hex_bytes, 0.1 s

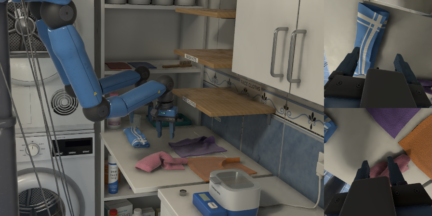R 36 569 1759, 6 99 12, 95 -2 -31, 44. L -82 590 2050, 0 100 0, 94 0 34, 83. Base. Camera 677, 1 25 97, 100 -3 0

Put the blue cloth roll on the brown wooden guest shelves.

78085E7F67EB7EE8C18897C57D580580080080019F800800800
